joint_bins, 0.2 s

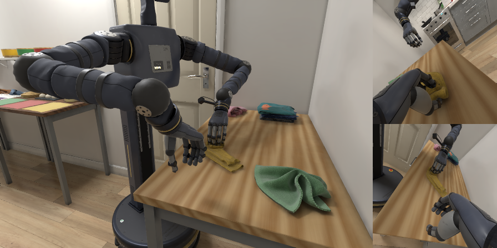R joints 68 60 -77 84 116 -74 -79, 505 -298 898, 0 0 -100, -8 100 0, 34, tips 15 22 124, 21 71 125, 4 72 125, -13 72 122, -28 74 109. L joints 64 45 -102 119 38 -28 26, 392 19 818, 7 -18 -98, -36 91 -19, 22, tips 15 -29 124, 21 -66 125, 4 -67 125, -13 -65 122, -28 -67 109. Torso joints 698. Base. Camera 839 -647 1172, -63 71 -32, 75 66 -2

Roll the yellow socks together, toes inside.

128 128 128 129 128 128 128 92 128 128 128 128 128 128 128 128 128 128 128 128 128 128 128 128 128 129 128 127 127 129 0 130 112 121 128 137 125 128 133 127 128 128 128 128 128 128 128 128 128 128
